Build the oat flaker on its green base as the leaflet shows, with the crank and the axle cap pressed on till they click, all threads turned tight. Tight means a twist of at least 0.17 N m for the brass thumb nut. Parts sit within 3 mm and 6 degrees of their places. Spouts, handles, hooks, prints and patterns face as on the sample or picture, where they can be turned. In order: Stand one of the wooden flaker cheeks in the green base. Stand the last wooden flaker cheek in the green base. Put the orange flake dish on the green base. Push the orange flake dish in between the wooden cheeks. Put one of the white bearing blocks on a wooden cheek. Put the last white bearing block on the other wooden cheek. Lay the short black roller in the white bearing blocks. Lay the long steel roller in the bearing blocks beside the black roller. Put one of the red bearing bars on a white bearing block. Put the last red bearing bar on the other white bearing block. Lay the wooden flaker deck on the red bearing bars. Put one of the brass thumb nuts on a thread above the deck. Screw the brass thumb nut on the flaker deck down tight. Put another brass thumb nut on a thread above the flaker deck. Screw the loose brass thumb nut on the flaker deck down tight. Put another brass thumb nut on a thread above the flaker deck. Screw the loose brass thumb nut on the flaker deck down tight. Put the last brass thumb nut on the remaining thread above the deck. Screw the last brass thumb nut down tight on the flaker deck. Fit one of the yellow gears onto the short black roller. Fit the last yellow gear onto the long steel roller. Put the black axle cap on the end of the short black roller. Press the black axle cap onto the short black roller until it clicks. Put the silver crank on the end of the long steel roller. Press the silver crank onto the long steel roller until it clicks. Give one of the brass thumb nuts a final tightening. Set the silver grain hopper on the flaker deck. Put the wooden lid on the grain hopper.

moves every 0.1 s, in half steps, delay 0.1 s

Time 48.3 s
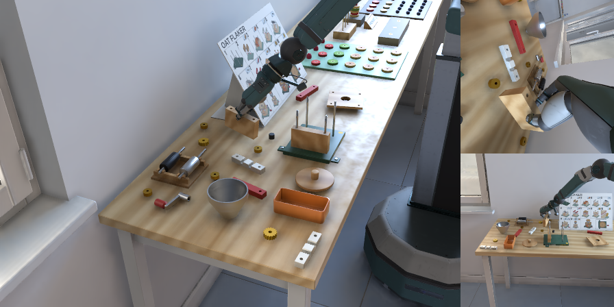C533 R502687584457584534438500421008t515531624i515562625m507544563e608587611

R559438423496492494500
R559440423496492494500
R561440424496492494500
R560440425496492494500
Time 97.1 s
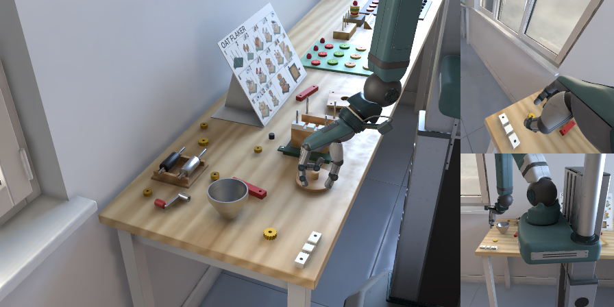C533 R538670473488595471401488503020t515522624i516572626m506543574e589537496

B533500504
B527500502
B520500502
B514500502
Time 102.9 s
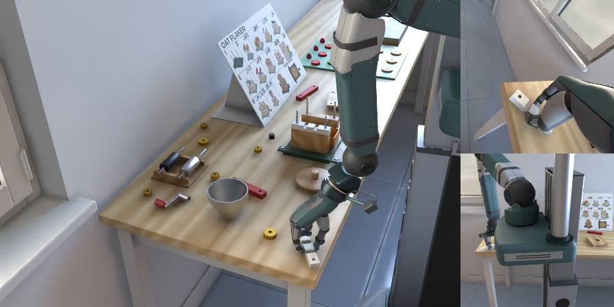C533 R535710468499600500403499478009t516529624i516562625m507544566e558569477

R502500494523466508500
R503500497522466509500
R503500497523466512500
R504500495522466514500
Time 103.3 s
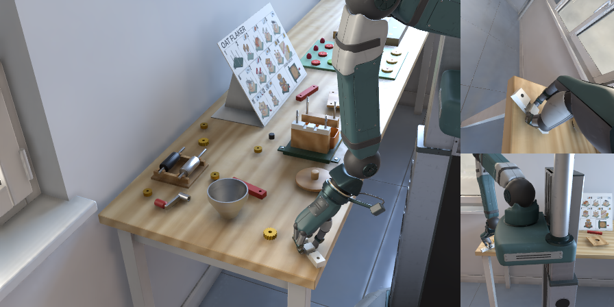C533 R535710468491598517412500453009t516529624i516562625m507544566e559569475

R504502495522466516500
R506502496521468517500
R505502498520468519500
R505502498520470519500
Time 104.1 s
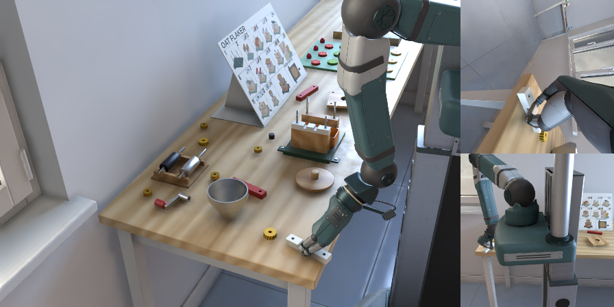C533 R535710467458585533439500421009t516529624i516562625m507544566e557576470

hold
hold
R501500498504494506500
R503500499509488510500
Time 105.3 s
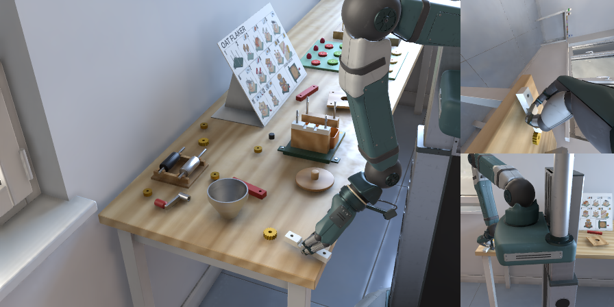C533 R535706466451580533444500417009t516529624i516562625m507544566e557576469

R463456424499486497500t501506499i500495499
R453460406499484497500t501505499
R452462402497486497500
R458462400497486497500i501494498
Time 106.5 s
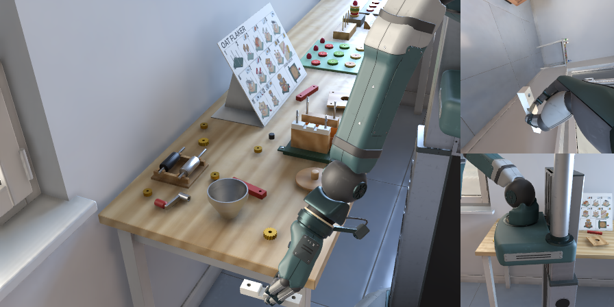C533 R509680407450585517468500405009t516529624i516561625m507545563e577557452

R462460399499494497500
R464462400499494497500
R467464408499494497500
R475472426
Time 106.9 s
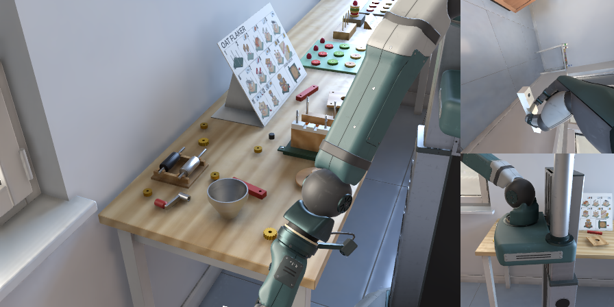C533 R500671383452587514473501404009t516529624i516561625m507545563e578562445

R482478449498498499500
R494488474t500508498i501493498
R499496491t500505499i500496499
Rm500500501
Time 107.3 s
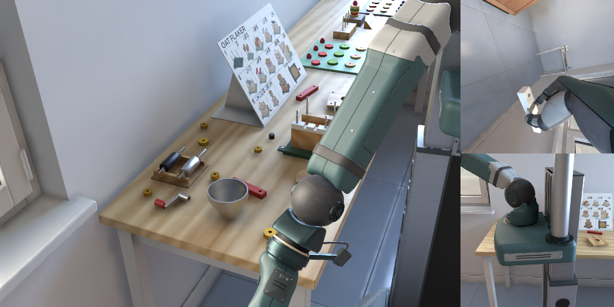C533 R497668376453587513474500404009t516529624i516562625m507545563e578565444

R500500500m500500502
Rt500505499
B497500500
B492500499
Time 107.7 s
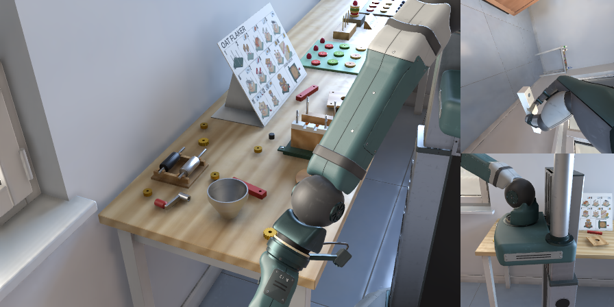C533 R497668376453587513474500404009t516529624i515562625m507544565e578565443

B486500498
B480500498
B474500497
B468500497
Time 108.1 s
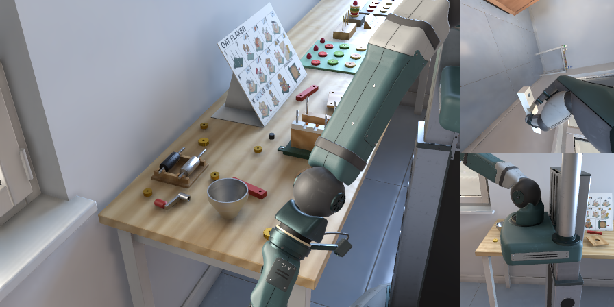C533 R499668383453587513473500404009t516529624i515562625m507545565e579565449

B463500496
B458500495
B454500494
B450500494
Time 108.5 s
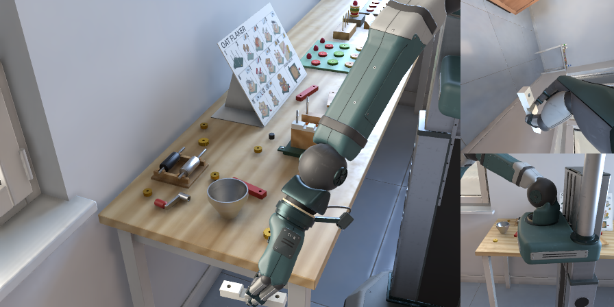C533 R503668401453587514472500404009t516529624i515562625m507545565e583565464

B445500494
B441500494
B437501493
B434501493
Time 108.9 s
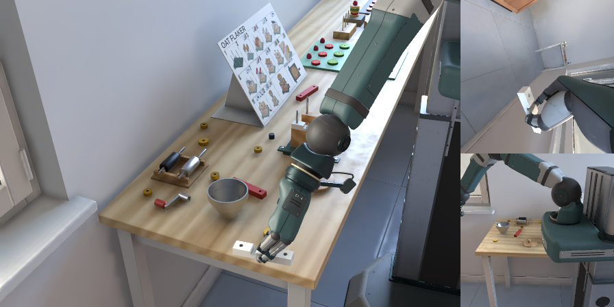C533 R509668426453587514470500404009t516529624i515562625m507545565e590565487

B432501494
B430500495
B428500493
B427501492
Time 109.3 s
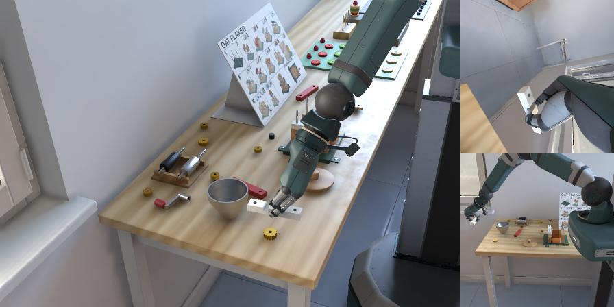C533 R517668457453587515469500405009t516529624i515562625m507545565e599565516

B426501491
B426501493
B425500494
Rt499505499m500500501 B427500494
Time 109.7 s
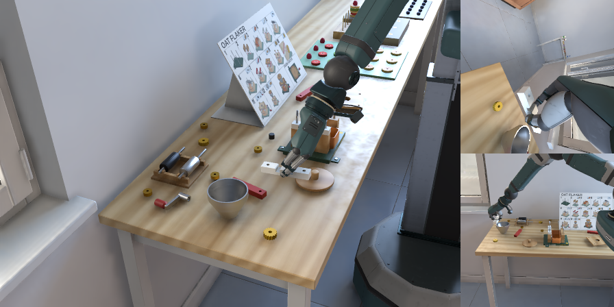C533 R525668491454587517466500406009t516529624i515562625m507545565e609565548

B428501493
B430501491
B431501494
B433500495
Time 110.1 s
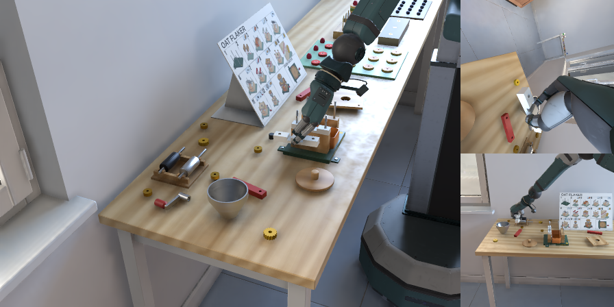C533 R535668523454587518464500407009t515529624i515562625m507544566e620565578

B437500494
B440500493
B443501493
B448500494
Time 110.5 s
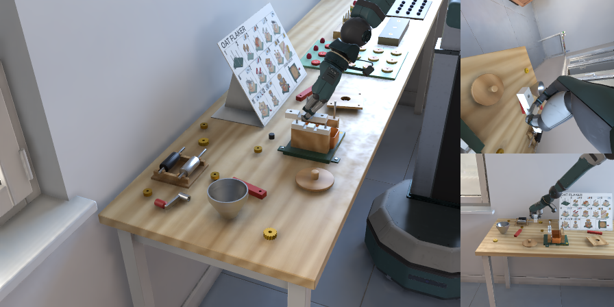C533 R544668550454587518462500407009t515529624i515562625m507544566e631565605

B452500496
B457500496
B462500495
B467500497
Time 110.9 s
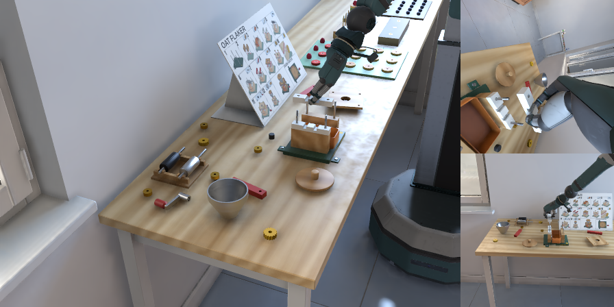C533 R551668571455587519461500408009t515529624i515562625m507544566e639565625

B473500497
B478500497
B484500498
B490500499
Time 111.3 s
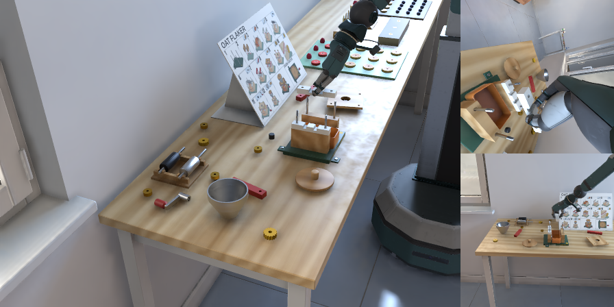C533 R555668582455587519460500408009t515529624i515562625m507544566e643565637

hold
hold
hold
hold
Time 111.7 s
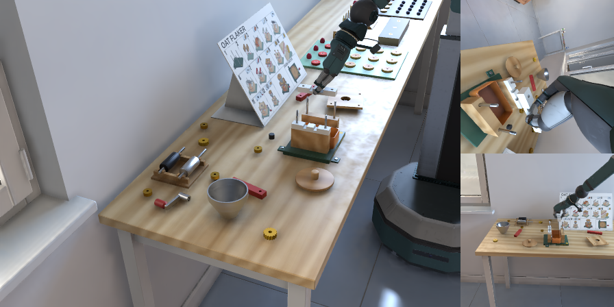C533 R555668584455587520460500408009t515529624i515562625m507544566e644565639

hold
R514508519501498503500
R525518534504496506500
R523524534503496508500
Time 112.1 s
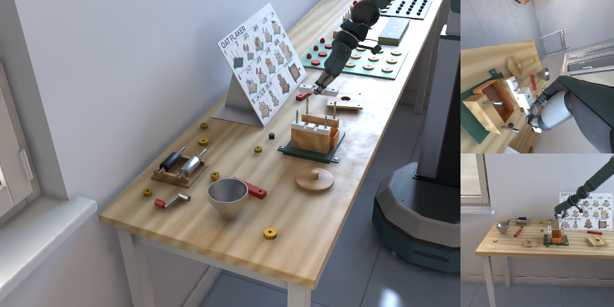C533 R557670586453586520461500408009t515529624i515562625m507544566e645564639

R514528523
R506522511
hold
hold
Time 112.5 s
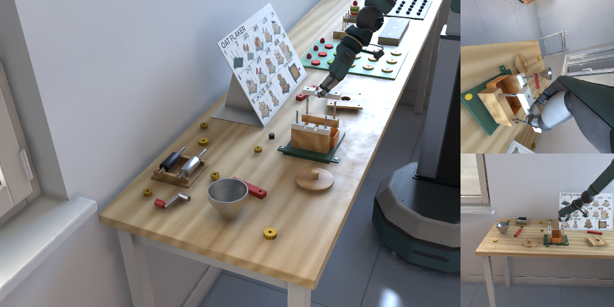C533 R560674590451585520462500407009t515529624i515562625m507544566e644563640

hold
R498512499496504498500
R498522499495506496500
R500524500
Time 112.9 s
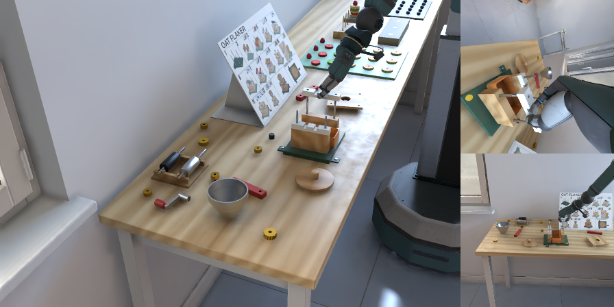C533 R560676590452585520460499408009t515529624i515562625m507544566e644564640

R500522500
R500520500
R500518500
R501510503
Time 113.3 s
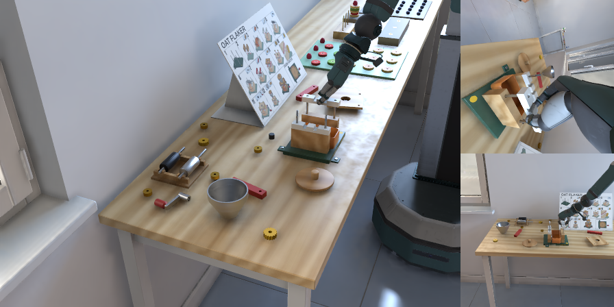C533 R560681590453586520460499409009t515529624i515562625m507544566e643568639

R503502503
R500498500
R494500498
R500500496t501504499
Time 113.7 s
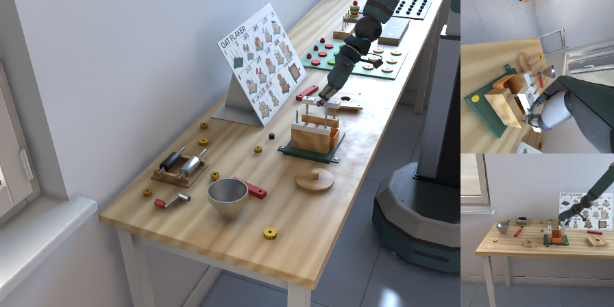C533 R560681591453586520460499409009t515530624i515563626m507544566e642568639

R504500495
R503500499
R499502502t501505499
hold
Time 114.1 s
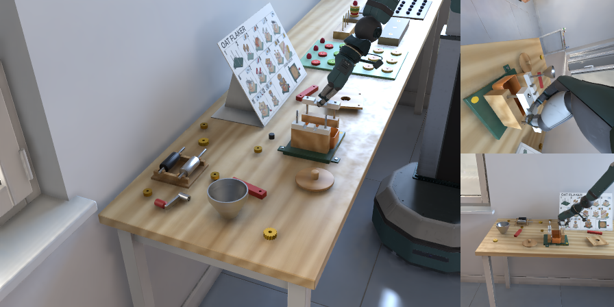C533 R560682590453586520460499408009t515529624i515562625m507544566e642569639

hold
hold
R500524500499500502500
R500546500500498504500
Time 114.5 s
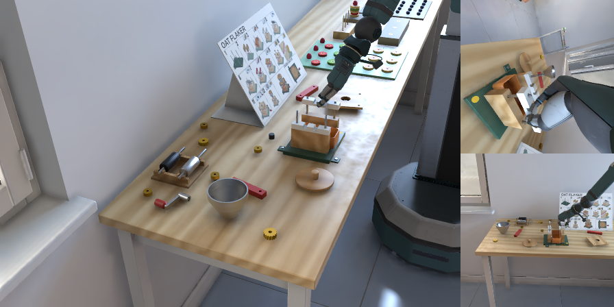C533 R560682590453586520460499408009t516529624i515562625m507544566e642569639

R500546500
R500530500
R502514501
hold
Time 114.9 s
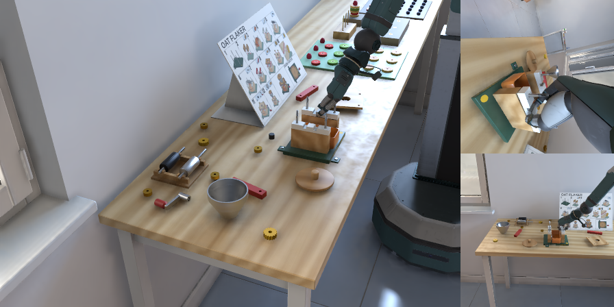C533 R559691590451585519461498408009t516529624i515562625m507544566e640575638

hold
R500502500t500503499i500498499
Rt500499500i500499500
Rt500498500i500502500
R500500500t500496500i500504500
Rt500495500i500505500
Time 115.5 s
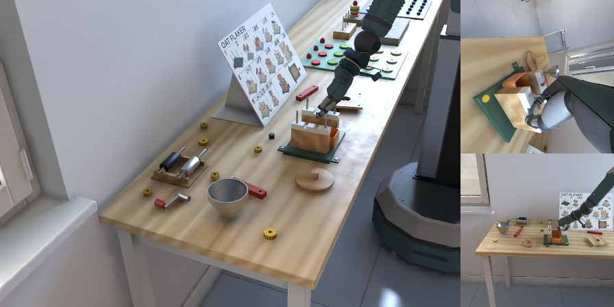C533 R560691590451585519461498408012t515527624i515564625m507545566e640576637

Rt500497500i500505500m500500502
Rt500499500m500501503
Rm499501504
Rm499500502
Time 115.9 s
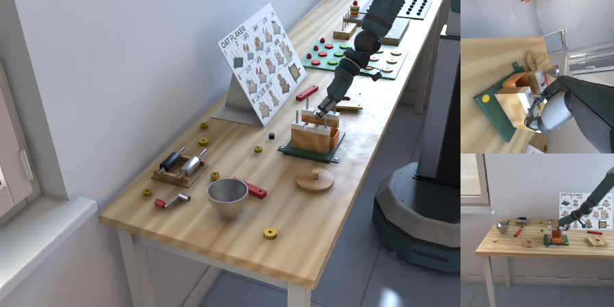C533 R560691590451585519461498408018t515524624i515569625m507545568e640576637

Rm500500502
Rm500500502
Rm500500502
Rm500500502
R500494500
R500482500m500500502
R500476500
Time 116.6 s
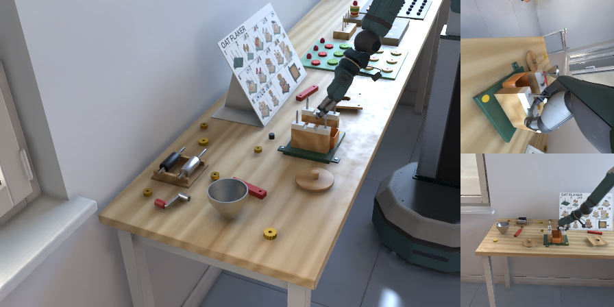C533 R560691590451585519461498408018t515524624i515570625m506545572e640575638

R500478500m500499501
R500484500m500499501
hold
hold
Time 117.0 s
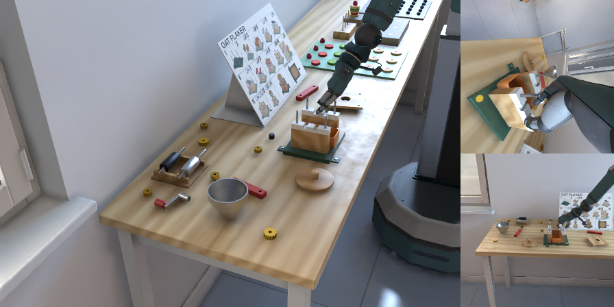C533 R560686590451585519461498408018t515524624i515570625m506544574e641572638

hold
Rt500499500i500502500m500500501
Rt500492502i500511502m499500511
Rt500479502i502520502m498514535
Rt500470499i502529499m497537546
Rt500472497i502525497m498558537
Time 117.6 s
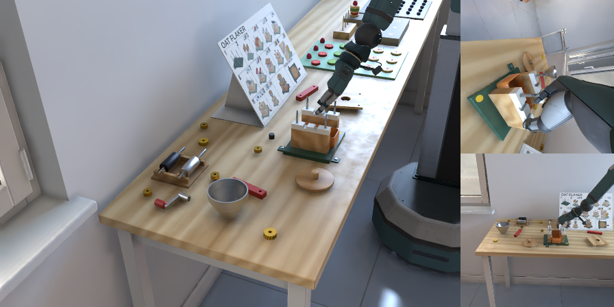C533 R560686590451585519461498408032t515515626i516581627m505544589e641572638

Ri504515497m500543517
Rm501525501
Rm501512499
hold
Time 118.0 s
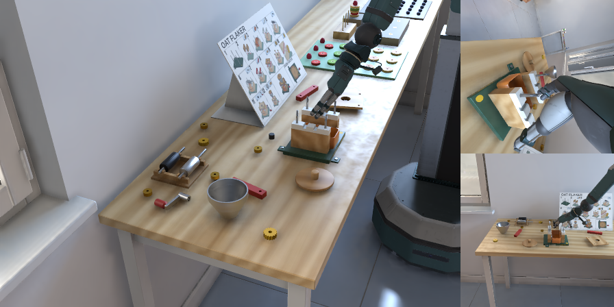C533 R560686590451585519461498408096t515488623i520605624m504599626e641572638

hold
hold
R499472508500502500500t500516501i500488501m500488500
R500446522499506497500
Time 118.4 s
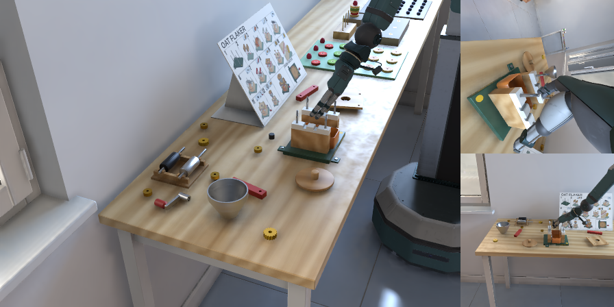C533 R560686590451585519461498408096t515488623i521605624m504606625e641572638

R500440556494516493500t500514501i501488500m500488500
R499450589489528489500t500512500i501490500m500488500
R498466608486536487500t500513500i500488500m500488500
R496480618484538487500t500512500i500488500m500488500
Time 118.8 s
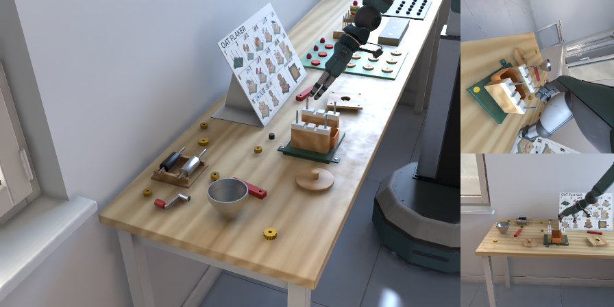C533 R560675601457588521450496413070t515506625i521590625m505591625e643561645

R496488622484540487500t500509500i500489500m500488500
R495492624484540487500t500502500i500499500m500499500
R495496624486542487500t500501500i500496500m500496500
R495496624485542489500m500499500
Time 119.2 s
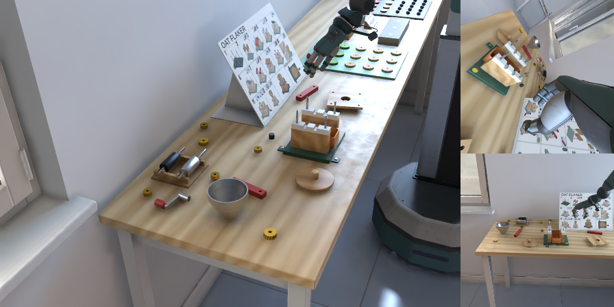C533 R560672626472594520427492432045t515518625i521577626m505577625e643553657

R497494625484542491500t500505499i500494499m500496499
R499496626484544491500t500502500i500498500m500499500
R499496626484544491500t500506499i500496499m500497499
R501500626484544491500t500499500i500501500m499499500
